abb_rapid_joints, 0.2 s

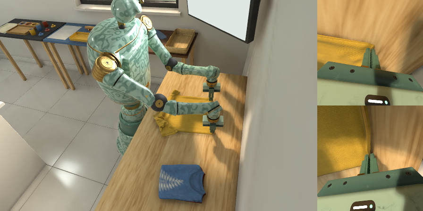R joints 60 3 -46 36 69 -91 -50, 601 -123 16, 5 10 -99, 98 16 7, 4. L joints 38 -4 -10 67 44 -115 149, 547 145 16, 7 -9 -99, 98 16 6, 3. Torso joints 354. Base. Camera 634 -915 1015, -30 64 -71, 94 34 -9
T_ROB_R: MoveAbsJ [60.5,2.9,-45.7,36.2,69.1,-91.4,-50.4], vmax, fine, tool0;
T_ROB_R: g_MoveTo 3.6;
T_ROB_L: MoveAbsJ [38.1,-3.9,-9.5,67.1,44.5,-115.3,148.6], vmax, fine, tool0;
T_ROB_L: g_MoveTo 2.6;
Set_torso [354.2];
Set_base [0.0,0.0,0.0];

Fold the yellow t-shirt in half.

T_ROB_R: MoveAbsJ [60.0,3.8,-45.3,39.4,69.8,-94.0,-48.1], vmax, fine, tool0;
T_ROB_R: g_MoveTo 2.4;
T_ROB_L: MoveAbsJ [37.9,-4.4,-8.8,68.6,44.8,-117.4,149.4], vmax, fine, tool0;
T_ROB_L: g_MoveTo 1.7;
